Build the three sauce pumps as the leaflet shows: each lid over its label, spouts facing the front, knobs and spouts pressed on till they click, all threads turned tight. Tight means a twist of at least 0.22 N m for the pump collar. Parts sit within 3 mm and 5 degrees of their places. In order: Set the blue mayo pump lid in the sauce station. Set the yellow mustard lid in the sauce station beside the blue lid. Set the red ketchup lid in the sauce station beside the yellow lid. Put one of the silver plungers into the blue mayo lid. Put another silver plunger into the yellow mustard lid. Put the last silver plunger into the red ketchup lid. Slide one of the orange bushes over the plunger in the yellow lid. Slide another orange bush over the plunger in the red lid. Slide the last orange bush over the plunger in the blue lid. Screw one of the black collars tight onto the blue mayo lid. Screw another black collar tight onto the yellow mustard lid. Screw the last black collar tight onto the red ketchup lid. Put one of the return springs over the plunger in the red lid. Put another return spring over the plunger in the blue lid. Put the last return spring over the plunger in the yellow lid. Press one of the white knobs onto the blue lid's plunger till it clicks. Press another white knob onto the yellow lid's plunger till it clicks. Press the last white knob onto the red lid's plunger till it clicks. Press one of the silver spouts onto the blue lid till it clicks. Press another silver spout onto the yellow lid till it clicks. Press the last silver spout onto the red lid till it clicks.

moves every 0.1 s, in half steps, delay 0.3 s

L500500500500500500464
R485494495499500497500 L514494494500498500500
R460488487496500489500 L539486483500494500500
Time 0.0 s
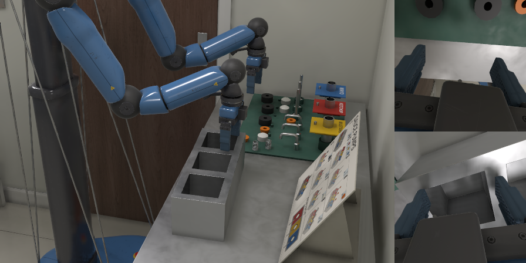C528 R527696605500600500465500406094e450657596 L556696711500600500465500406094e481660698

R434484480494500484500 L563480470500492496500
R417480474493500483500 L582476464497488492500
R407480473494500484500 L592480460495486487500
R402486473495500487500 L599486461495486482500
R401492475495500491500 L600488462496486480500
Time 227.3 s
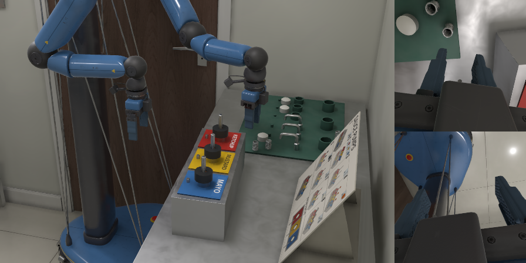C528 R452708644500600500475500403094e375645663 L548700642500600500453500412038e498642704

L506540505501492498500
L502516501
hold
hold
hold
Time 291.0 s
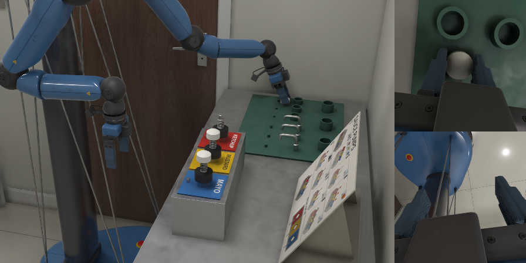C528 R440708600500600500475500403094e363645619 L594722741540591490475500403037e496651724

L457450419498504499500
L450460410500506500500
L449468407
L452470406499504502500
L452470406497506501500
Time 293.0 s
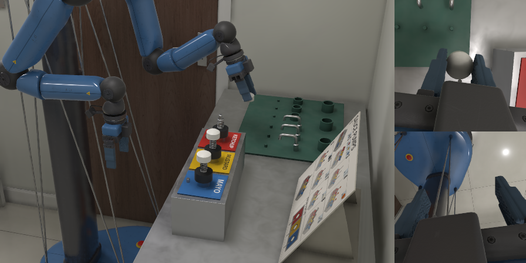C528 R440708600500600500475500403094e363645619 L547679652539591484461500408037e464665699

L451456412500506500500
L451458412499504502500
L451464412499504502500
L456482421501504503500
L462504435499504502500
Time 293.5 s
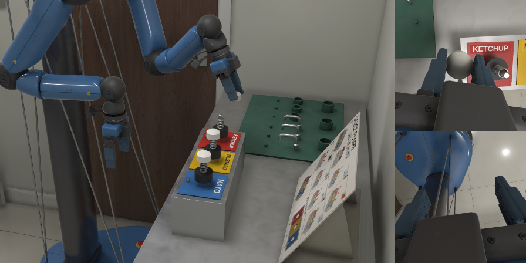C528 R440708600500600500475500403094e363645619 L532667625538591482457500410037e468662687

L477526460
L492536485
L498526499
hold
hold
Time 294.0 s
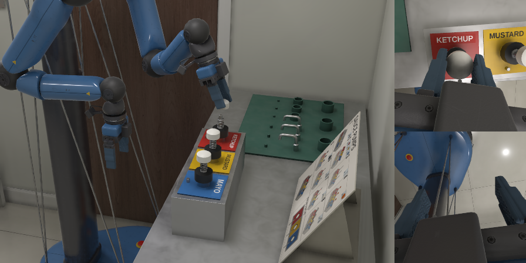C528 R440708600500600500475500403094e363645619 L522667608537591481454500411037e467658676

L500500500
hold
L496506503502502501500
L494510504504502502500
L496514503
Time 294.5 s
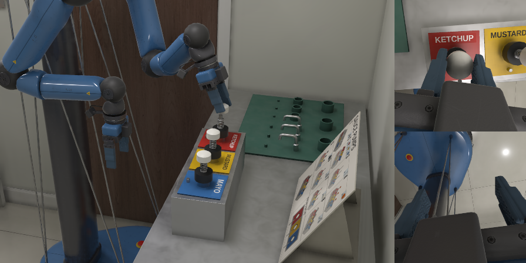C528 R440708600500600500475500403094e363645619 L522669608537591480454499411037e466659678

L499518502
L499520502
L500518500
L500510500
hold
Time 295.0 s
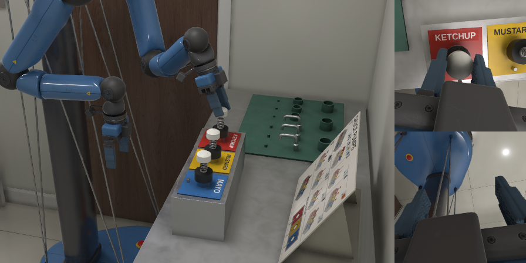C528 R440708600500600500475500403094e363645619 L521673609536592482454500411037e465660679

L500502500
hold
L500504500
L500508500
L500514500
L499520502
L499524502
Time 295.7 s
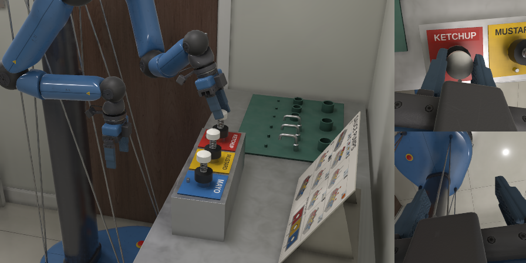C528 R440708600500600500475500403094e363645619 L521675609536591481454500411037e465660680

L502526501
L503524499
L502516501
L502506501
L502498501
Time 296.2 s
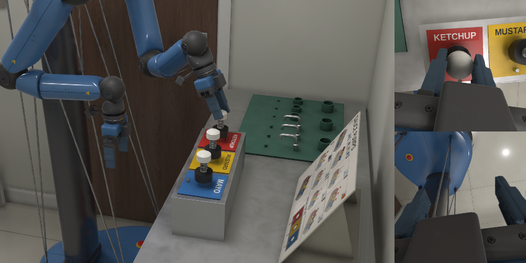C528 R440708601500600500475500403094e363645619 L521675609537591481454500411037e464660680

L500492500
L500498500
L499506502
L499506502
hold
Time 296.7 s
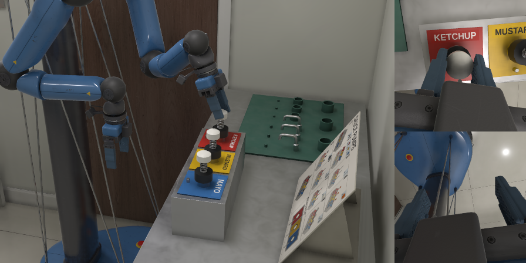C528 R440708600500600500475500403094e363645619 L521674609536592482454500411037e465660680

hold
L500502500502500501515
L500496500
L500472500
L502446501500500500497
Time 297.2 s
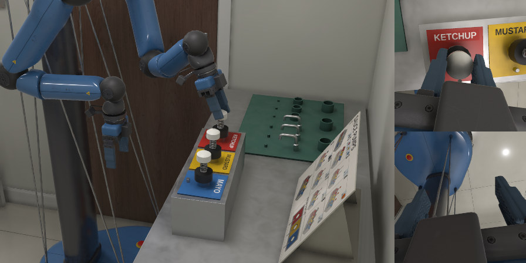C528 R440708600500600500475500403094e363645619 L521675609536591481454500411037e465660680

L508438506499500497485
L517448515499498497500
L539480530497498496500
L560516546496496494500
L568542557497494492500
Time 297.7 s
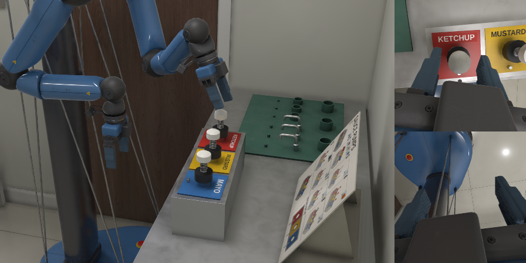C528 R440708600500600500475500403094e363645619 L522664610537591481454500411052e467658676

L568550562498494495500
L567550568499494497500
L566548570502494501500
L565542573504494506500
L563536577505492509500
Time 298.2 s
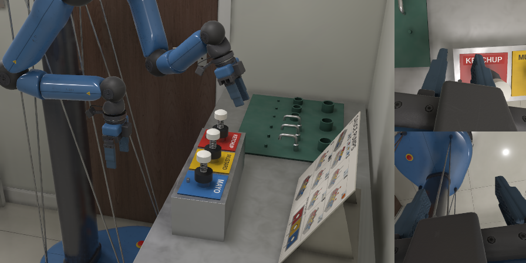C528 R440708600500600500475500403094e363645619 L539671624542589481458500409036e469661684

L564532579505492509500
L564532579504492511500
L564532579503492508500
L564532579502494505500
L564530579502494505500
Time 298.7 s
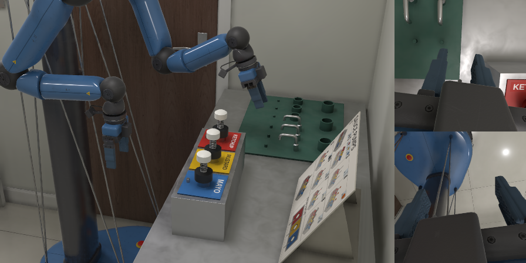C528 R440708600500600500475500403094e363645619 L557682645536592486464501407036e474661692

L564528579503492504500
L564526579502492501500
L564528579502494501500
L565536573501494503500
L561544563501494503500
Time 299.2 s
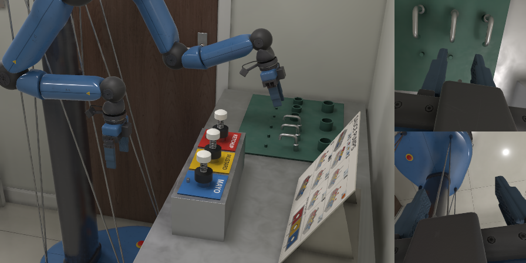C528 R440708600500600500475500403094e363645619 L575691667532594490470500405036e483659697

L545546540
L527542517501498498500
L512524503
hold
hold
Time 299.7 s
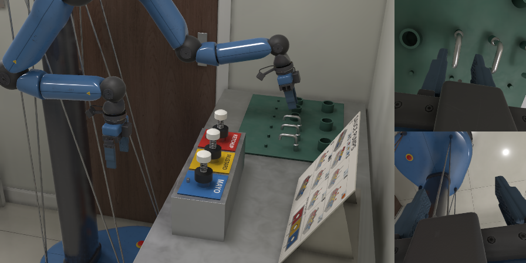C528 R440708600500600500475500403094e363645619 L590702683530595492474500403036e494654701

L498500499
L501504498
L505520498
L511538496
L513546495
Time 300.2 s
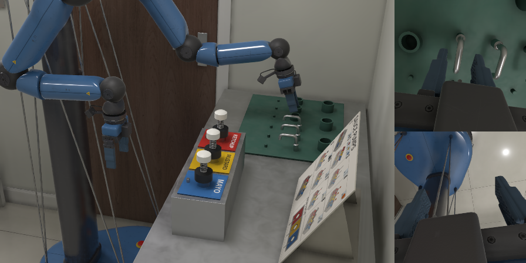C528 R440708600500600500475500403094e363645619 L591704683531595492474500403036e494653701

L513548495
L513546495
L513540495499500497500
L511536496
L510530498500500500464
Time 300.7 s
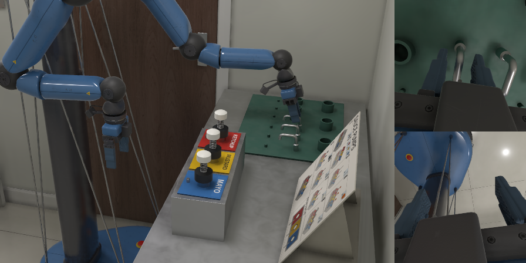C528 R440708600500600500475500403094e363645619 L594716682531595492474500403036e498651701

L507518499
L503508499
L500502500
hold
hold
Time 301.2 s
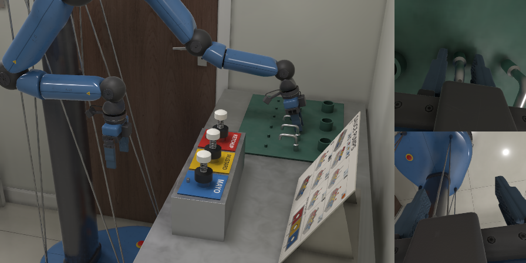C528 R440708600500600500475500403094e363645619 L597724681531595492474500403031e503647700

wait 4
L498498499
hold
hold
L498470499
L495442496498500499500
L485432486
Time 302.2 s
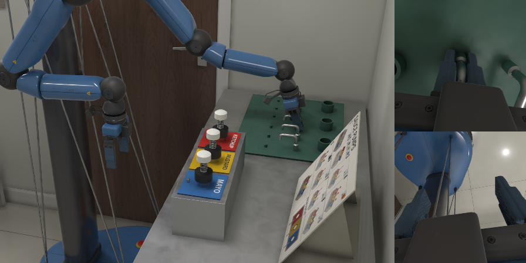C528 R440708600500600500475500403094e363645619 L597724681531595492474500403017e503647700

L472436471499500502500
L457442451501500503500
L444448436501500503500
L439458424501500503500
L440466422500500504500
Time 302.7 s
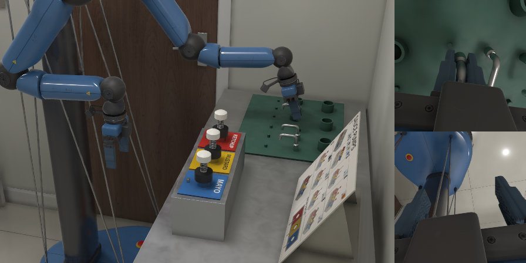C528 R440708600500600500475500403094e363645619 L593709677531595491474500403017e497651699

L452474435
L467482453
L483492476
L495498493
hold
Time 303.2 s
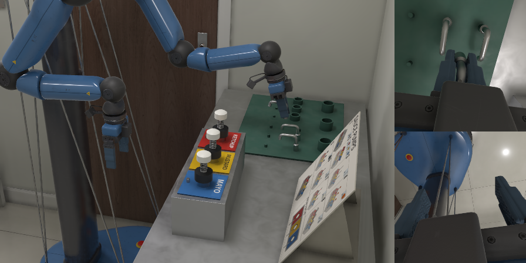C528 R440708600500600500475500403094e363645619 L578699658529595492474500403017e488656693

hold
hold
B498495500
B495486500
B491476500
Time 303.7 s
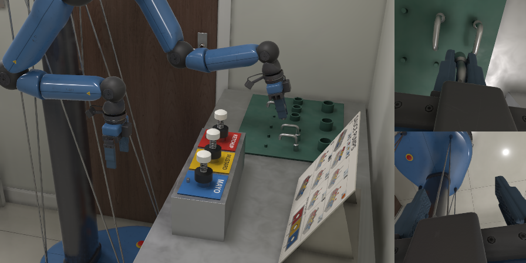C528 R440708600500600500475500403094e363645619 L576698656529595492474499403017e487656692

B488468500
B486462500
B486460500
B486460500
B487463500
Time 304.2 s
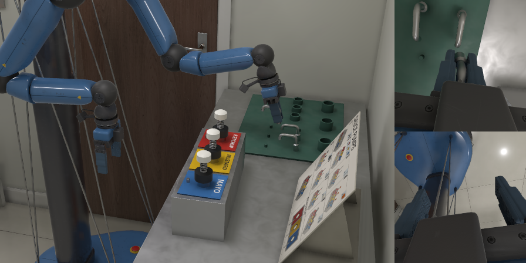C528 R433708591500600499475499403094e357645611 L570699647529595491474499403017e481656684

B488468500
B491476500
B494485500
hold
hold
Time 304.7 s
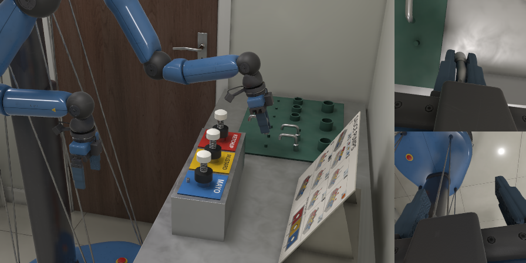C528 R421709572500600500475500403094e344645592 L557698628529595492474500403017e469656666

hold
hold
hold
hold
L489482472502500501500
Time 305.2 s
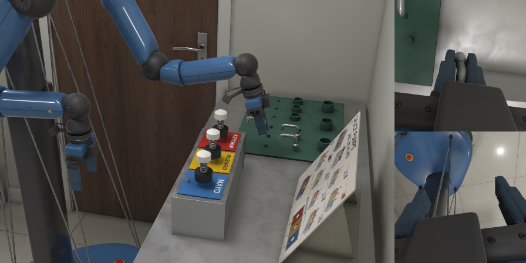C528 R420708571500600500475500403094e342645589 L556699627529595492474499403017e467656662

L483468447504500502500
L481458429503500504500
L476454415
L475452408501500503500
L475456404501500503500
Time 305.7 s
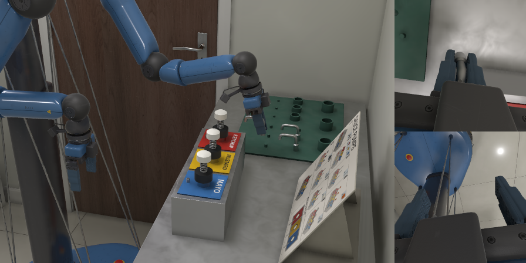C528 R419708570500600500475500403094e342645589 L553694619528596493474501403017e467655659

L474458401
L474462401
L471466404
L464472405
L447476412
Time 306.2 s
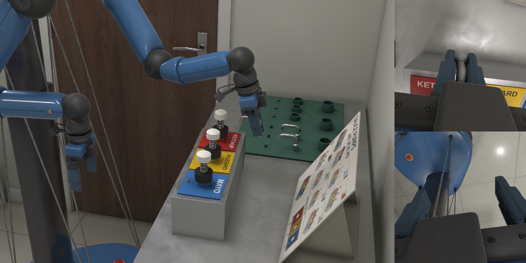C528 R420708570500600500475500403094e342645589 L547683595526596494475501403017e471648646

L430480424499500502500
L413488441
L402492455500500504500
L397496470
L396498477502500505500
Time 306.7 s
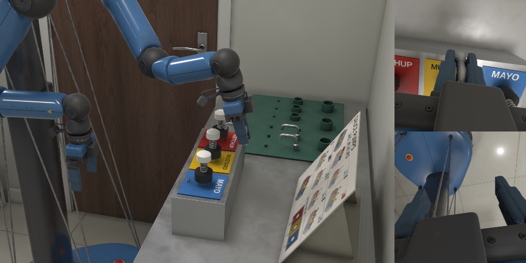C528 R420708570500600500475500403094e342645589 L532675569526596494475501403017e469641632

L395500478502500505500
L398500473502498505500
L419500461
L447504448
L479530452
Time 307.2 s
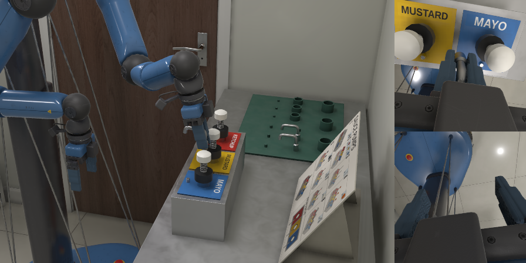C528 R420708570500600500475500403094e342645589 L503674561522597495475501403017e456646629

L501556465498500499500
L507562481
L504552495
L501530503
hold
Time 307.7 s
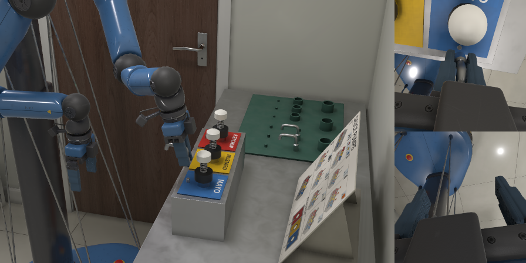C528 R420708570500600500475500403094e342645589 L494683550522598496476501403017e451644624

hold
hold
hold
hold
L502500501
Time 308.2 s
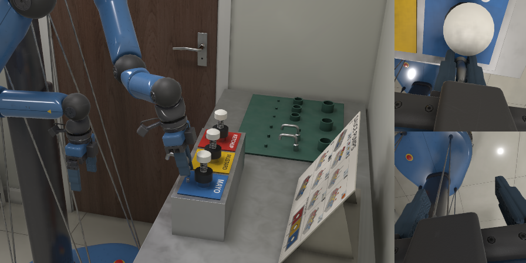C528 R420708570500600500475500403094e342645589 L494688550522597495476500403017e450645625

hold
hold
hold
L503502504498502499500
L505506504
L503512504
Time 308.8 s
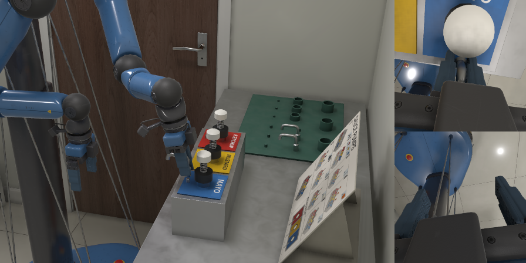C528 R420708570500600500475500403094e342645589 L495688550522597495476500403017e450644625

L499518502
L499520502
L500520500
hold
L499504502
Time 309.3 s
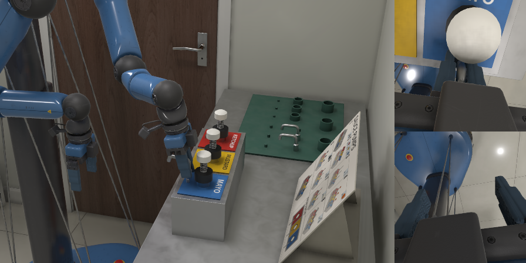C528 R420708570500600500475500403094e342645589 L495690550522597494475500403017e450645626

hold
hold
L500506500
L500512500
L499518502
L499522502500500500500
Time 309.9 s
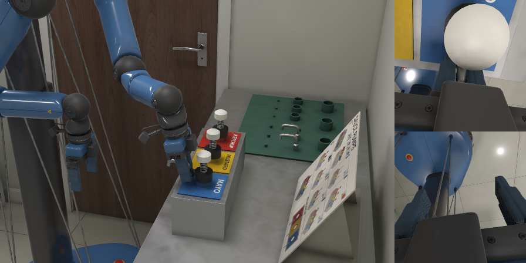C528 R420708570500600500475500403094e342645589 L495693550522597494475499403017e450646626

L501524503
L501522503
L501514503
L501506503
L501498503
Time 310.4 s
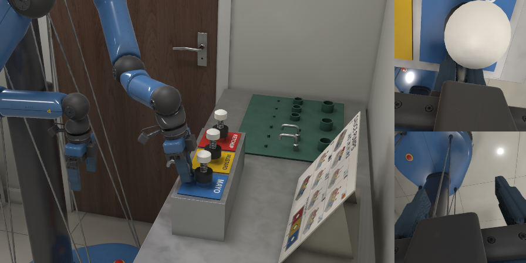C528 R419708571500600500475500403094e342645589 L495694550524597493475499403017e450646626

L501492503
L499490502
hold
hold
hold
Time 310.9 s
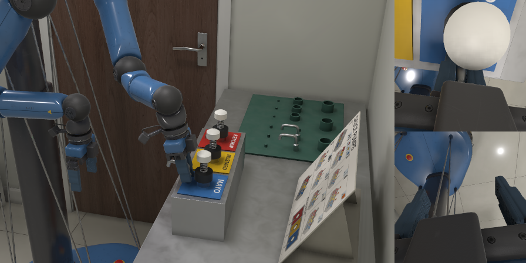C528 R420709570500600500475500403094e342645589 L495694550522597494475499403017e450646627

L500496500
L500500500501500498515
hold
hold
hold
hold
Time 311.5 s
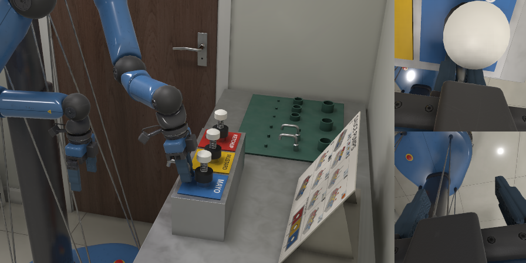C528 R420708570500600500475500403094e342645589 L495694550523597494475500403017e450646626

hold
L499496502
L499472502
L500444500500500500504
L501418498
